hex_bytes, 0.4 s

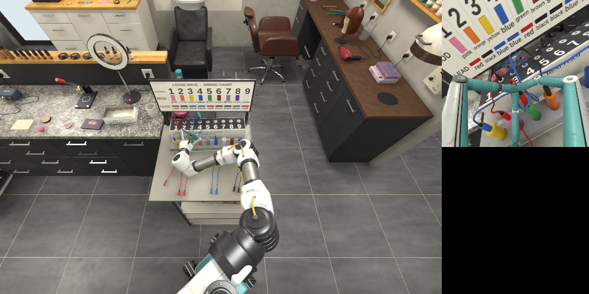R -197 1002 755, 7 31 95, 48 82 -30, 0, tips 0 1 166, 7 6 166, -7 4 165. Base. Head -42 57. Camera 2045, 0 85 53, 100 0 0

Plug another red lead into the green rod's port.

7BB851869800800800FFF800800800800800800800800800800800800800800
